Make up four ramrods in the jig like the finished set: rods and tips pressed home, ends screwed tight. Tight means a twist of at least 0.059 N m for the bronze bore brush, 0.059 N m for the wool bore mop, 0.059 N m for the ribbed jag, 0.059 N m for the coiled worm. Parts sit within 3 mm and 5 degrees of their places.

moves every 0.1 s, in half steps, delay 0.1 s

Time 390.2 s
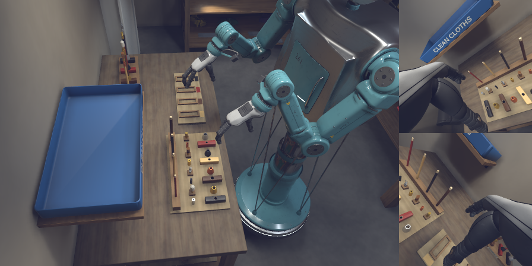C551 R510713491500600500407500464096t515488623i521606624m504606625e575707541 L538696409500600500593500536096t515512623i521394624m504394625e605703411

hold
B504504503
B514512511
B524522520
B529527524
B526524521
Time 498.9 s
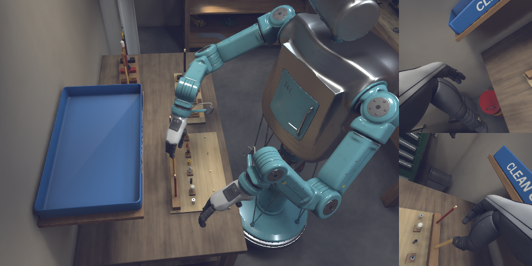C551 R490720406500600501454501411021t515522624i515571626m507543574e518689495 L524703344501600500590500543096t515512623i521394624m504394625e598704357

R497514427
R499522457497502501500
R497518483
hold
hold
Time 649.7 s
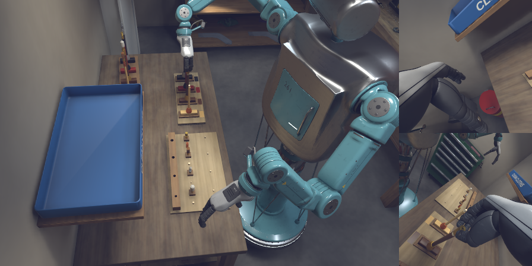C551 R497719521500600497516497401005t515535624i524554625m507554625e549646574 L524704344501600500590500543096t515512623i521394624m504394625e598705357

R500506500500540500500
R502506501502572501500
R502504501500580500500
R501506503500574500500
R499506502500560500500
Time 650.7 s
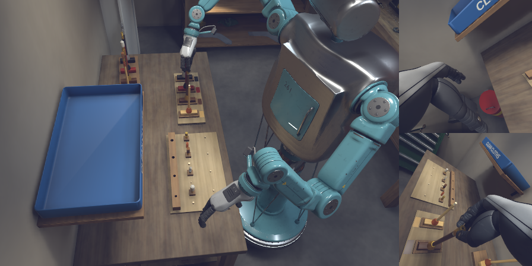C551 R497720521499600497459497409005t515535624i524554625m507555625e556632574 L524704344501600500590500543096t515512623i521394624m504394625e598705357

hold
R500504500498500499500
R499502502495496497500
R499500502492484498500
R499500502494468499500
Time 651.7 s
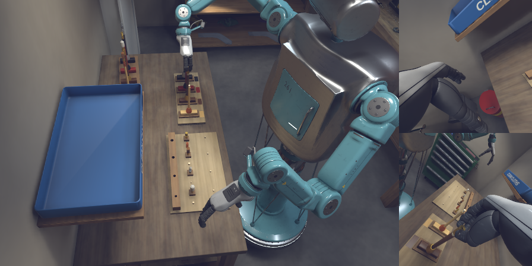C551 R497719521503600493512492401005t517534624i525554625m506554625e549648574 L524703344501600500590500543096t515512623i521394624m504394625e598705357

R500504500503538499500
R504506502503570499500
R504506502500578500500
R501506503500570500500
R499506502500556500500
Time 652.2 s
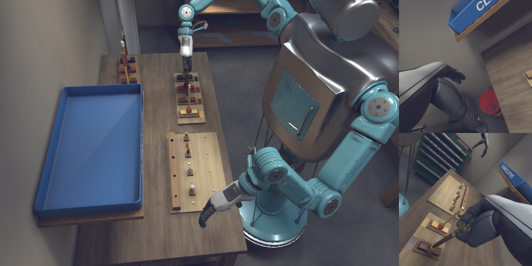C551 R497720521501600493485493401005t515535623i524554625m507554625e553640575 L524703344501600500590500543096t515512623i521394624m504394625e598705357

R500504500500534500500e515482501
hold
R500504500
hold
hold
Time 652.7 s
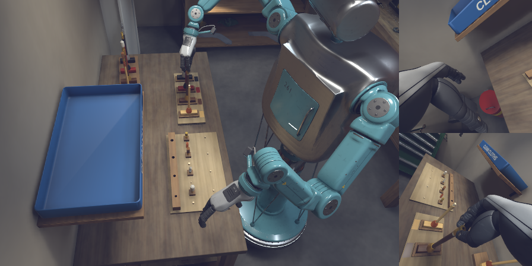C551 R497720521499600493459493409005t515535623i524554625m507554625e557635575 L524703344501600500590500543096t515512623i521394624m504394625e598705357

R500502500
R500500500
hold
R500498500t502511497
hold
hold
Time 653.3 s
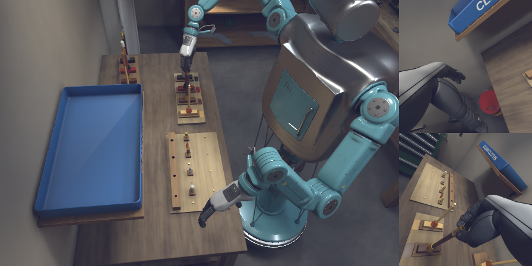C551 R497719522499600493459493409005t516535624i524554625m507554625e557634575 L524704344501600500590500543096t515512623i521394624m504394625e598705357

R500500500
hold
hold
R500500500502500501500
R500500500504500500500
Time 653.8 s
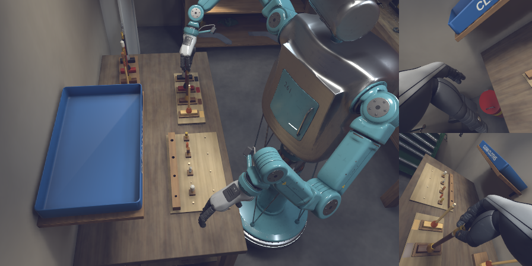C551 R497719522499600493459493409005t516535624i525554625m507554625e557634575 L524703344501600500590500543096t515512623i521394624m504394625e598705357

R500502500
R500504500
hold
R500506500500498500500
R500506500500484500500
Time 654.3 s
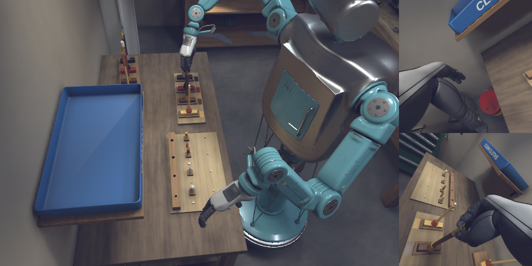C551 R497719522499600495459495409005t516535624i524554625m507554625e557634574 L524703344501600500590500543096t515512623i521394624m504394625e598705357

R500506500500470500500
R500506500500464500500
R500506500500468500500
R500506500500496500500
R502506501500526500500
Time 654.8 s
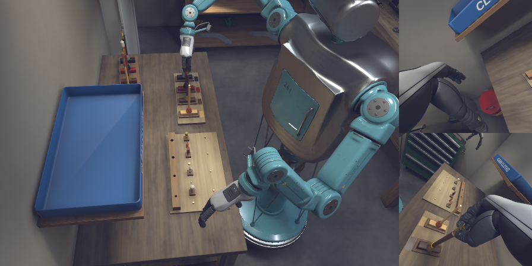C551 R497720521500600495482495402005t516535624i525554625m506554625e554639575 L524704344501600500590500543096t515512623i521394624m504394625e598705357

R502506501501536498500
R502506501501530498500
R499506502500518500500
hold
hold
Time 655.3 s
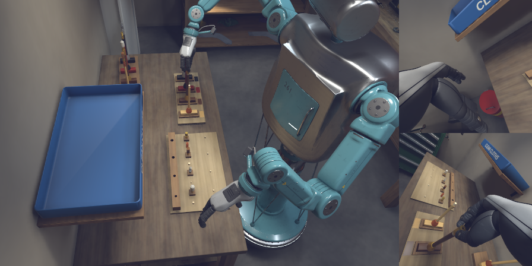C551 R497720521499600495460495409005t516535624i525554625m507554625e557634575 L524704344501600500590500543096t515512623i521394624m504394625e598705357

R501506503494500499500
R500504504490500497500
R498504504494500490500
R496504500503500486500
R496504494512500490500
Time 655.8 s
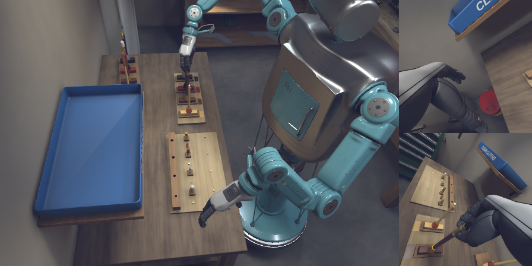C551 R497720522503599491459493409005t516535624i525554625m507554625e557636575 L524703344501600500590500543096t515512623i521394624m504394625e598705357

R499504493518500500500
R504504496516500508500
R508504497510500516500
R506506501500498518500
R506506505492498516500
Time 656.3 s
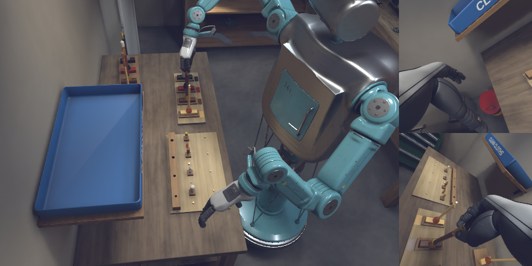C551 R497720521498600502459501409005t516535624i525554625m507554625e556633574 L524704344501600500590500543096t515512623i521394624m504394625e598705357

R504506506485500508500
R501506507482500500500
R497506505484500492500
R496506504489498486500
R496506498504498488500
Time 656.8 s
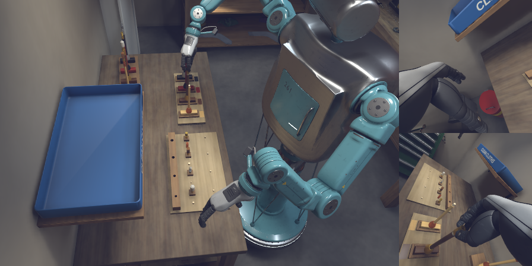C551 R497720522496599489459488409005t516535624i525554625m507554625e560637576 L524703344501600500590500543096t515512623i521394624m504394625e598705357

R498506495513500496500
R502506496511500501500
R503506499504500500500
hold
R500506500
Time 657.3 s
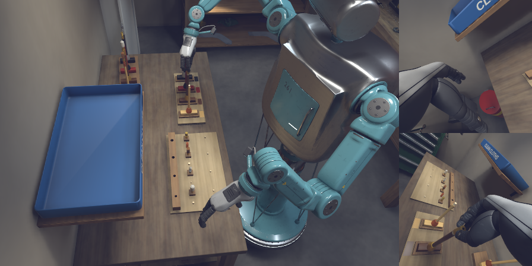C551 R497720522499600495459495409005t516534624i525554625m507554625e558636576 L524704344501600500590500543096t515512623i521394624m504394625e598705357

R500506500500498500500t500514495i497492497
R500504500500480500500t500515495i497491497m499494498
R500504500500458500500
R498504499500432500500m500494497
R496506498500408500500t501515495
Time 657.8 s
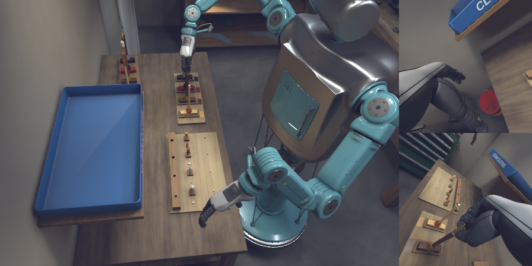C551 R497720521500600495479495402004t516535624i524555626m506554625e556640576 L524703344501600500590500543096t515512623i521394624m504394625e598705357

R496506498502398501500
R498506499503396499500
R500508500501394498500
R499508497501396498500
R499506497502402501500
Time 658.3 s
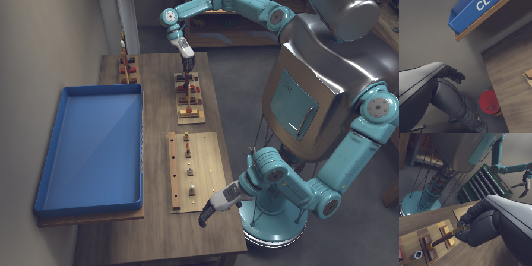C551 R497720521504600496566495425005t516535624i524555626m507554625e540662568 L524703344501600500590500543096t515512623i521394624m504394625e598705357

R499504497502422501500
R500504500501484498500
R499504502501548498500
R500504504500584500500
R501504503500598500500
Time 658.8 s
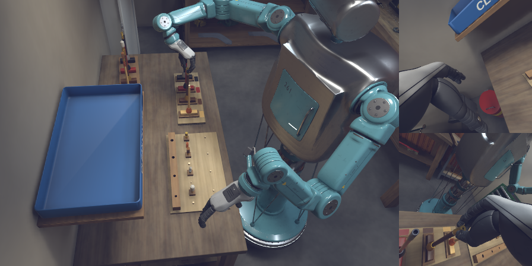C551 R497720521505600498577495437005t515535624i524554626m507555625e534668562 L524703344501600500590500543096t515512623i521394624m504394625e598705357

R501504503500604500500
R501504503500606500500
R501504503500602500500
R501504503500596500500e555414519
R501504503498582499500
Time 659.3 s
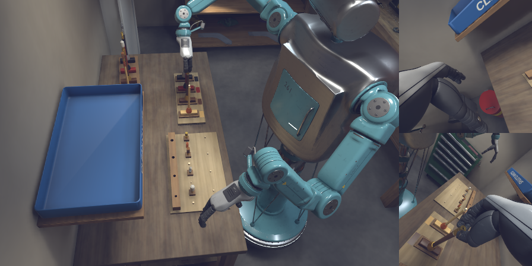C551 R497720521501600496496496400005t514535623i524554626m507555625e550646574 L524703344501600500590500543096t515512623i521394624m504394625e598705357

R501504503497562501500
R499504502499536502500
R500504500500514500500
hold
hold
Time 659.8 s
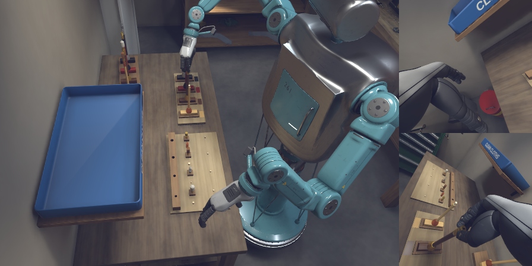C551 R497720521499600495460495409005t514535623i524554626m507555625e557636575 L524704344501600500590500543096t515512623i521394624m504394625e598705357

Rt503511496i498493497m499494497
Rt501504499i499498499m500498499
R500502500t500499500i500501500m500501500
Rt500499500i500502500m500502500
Rt500498500i500502500m500502500
Rt500498500i500502500m500502500
Rt501494500i500507500m500507500
Rt501489501i500515500m500513500
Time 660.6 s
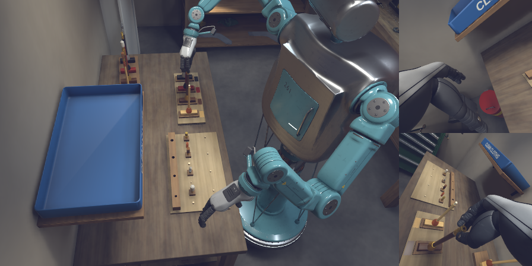C551 R497721521499600495459495409011t513532624i524557626m507559625e557636575 L524704344501600500590500543096t515512623i521394624m504394625e597705357

Rt501489501i500514500m500513500
Rt501494501i500509500m500508500
Rt501498500
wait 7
R500498500
R500496500
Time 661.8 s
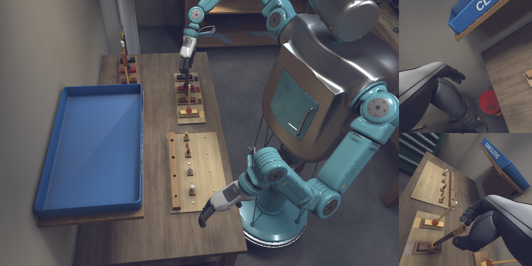C551 R497721521499600495459495409035t515522624i524572626m507572625e557636575 L524704344501600500590500543096t515512623i521394624m504394625e598705357

R499490502
R500474504505500498500
R501460512510500498500
R503470526
R504488533503500499500
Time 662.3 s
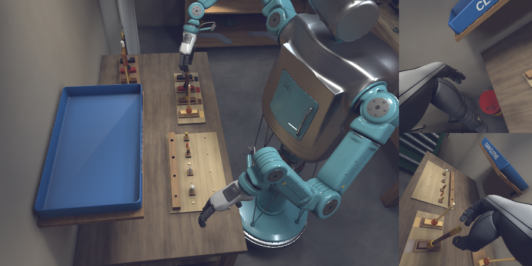C551 R497715523500600499460499409035t515522624i524572626m507572625e559632575 L524704344501600500590500543096t515512623i521394624m504394625e597705357

R501498525
R499500511
hold
hold
R502504501
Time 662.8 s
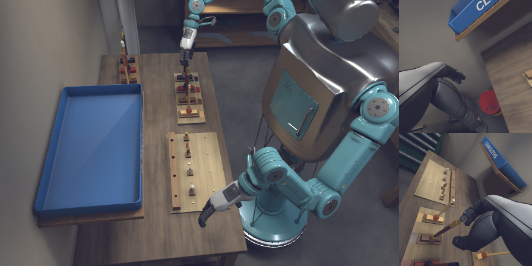C551 R497714528500600500459500409035t515522624i524572626m507572625e561631575 L524704344501600500590500543096t515512623i521394624m504394625e598705357

R502508501
R500508500
R500510500
R500510500
R500510500
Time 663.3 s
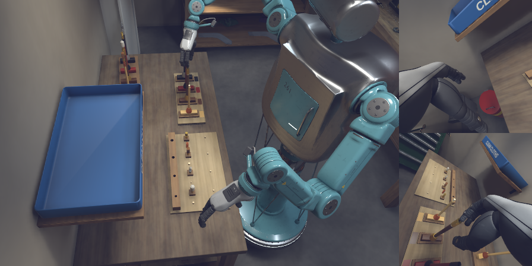C551 R497716528500600500460500409035t515522624i524572626m507572625e561631575 L524704344501600500590500543096t515512623i521394624m504394625e598705357

R499512502
R501514503
R503518504
R503522504503500499500
R504526506
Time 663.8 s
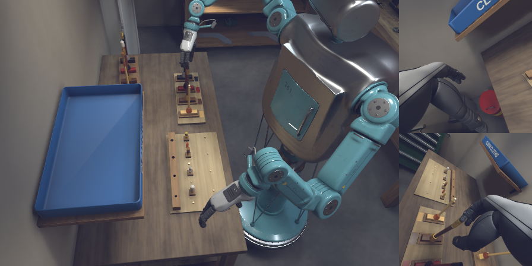C551 R497717528500600499459499409035t515522624i524571625m507572625e560632575 L524704344500600500590500543096t515512623i521394624m504394625e598705357

R504528506
R504532506i500502501
R504534509i500503502
R504534509i500504502
Ri501505503
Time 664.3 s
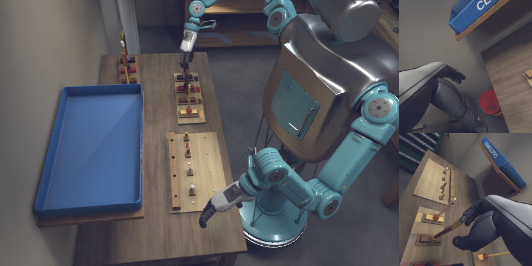C551 R497717527499600498459497409034t515522624i523569624m507572625e560633576 L525704343500600500590500543096t515512623i521394624m504394625e598705357

Ri501507503
hold
Ri501507502
Ri501507502
hold
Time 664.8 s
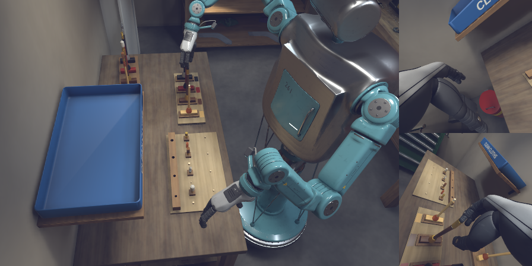C551 R497717527499600497459497409035t515522624i524571625m507572625e560633576 L525704343500600500590500543096t515512623i521394624m504394625e598705357

hold
hold
Ri500504502
Ri500503502
R504534511
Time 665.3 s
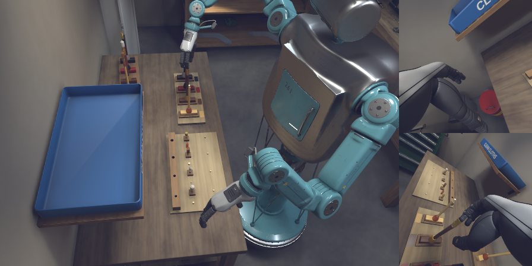C551 R497717527499600496459496409036t515522624i524574625m507572625e561634576 L525703343500600500590500543096t515512623i521394624m504394625e598705357

R504536513i499502501
R504536515
Ri499501501
R500536509i499500501
R499536506i499499501
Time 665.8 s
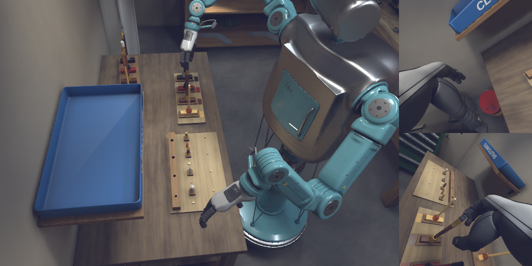C551 R497717528499600496459496409037t515522624i524575626m507572625e561634576 L525703343500600500590500543096t515512623i521394624m504394625e598705357

R502536505i499499501
R505536507
R509536509
R510536512
R506536510
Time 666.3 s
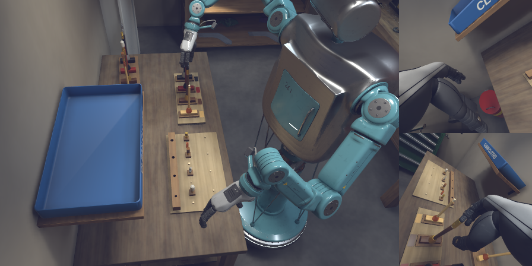C551 R497717527499600496459496409035t515522624i523572626m507572625e561634576 L525703343500600500590500543096t515512623i521394624m504394625e598705357

R503536508
Ri501501500
R503536508
hold
Ri500503502
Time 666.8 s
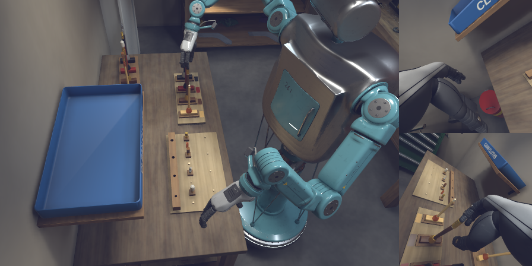C551 R497717527499600497459496409035t515522624i524570625m507572625e561634576 L525703343500600500590500543096t515512623i521394624m504394625e598705357

hold
Ri501505502
R504532509
R503524508i501506502
R502514505
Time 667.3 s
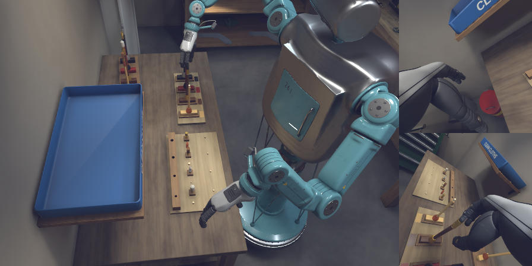C551 R497717527499600497459497409035t515521624i524571625m507572625e561634576 L525703343500600500590500543096t515512623i521394624m504394625e598705357

R501504503
R501494503
R501486503
R500480500i499498500
R501486498i499497499
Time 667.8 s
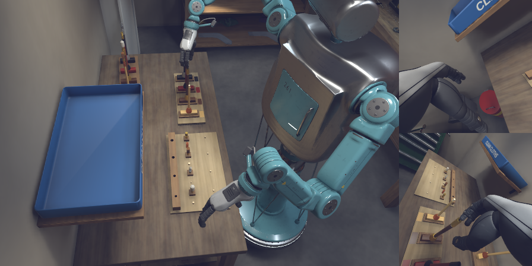C551 R497715528500600500459500409037t515521624i524575627m507572625e561632575 L524703344501600500590500543096t515512623i521394624m504394625e597705357

R500496500
Ri500498499
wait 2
R500506500
R500512500
R500514500
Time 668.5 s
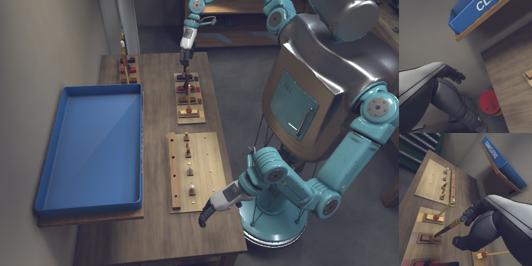C551 R497714528500600500459500409035t515521624i524572625m507572625e561631575 L524703344501600500590500543096t515512623i521394624m504394625e597705357

R500512500
R500510500
R500510500
R501512503
R501516503
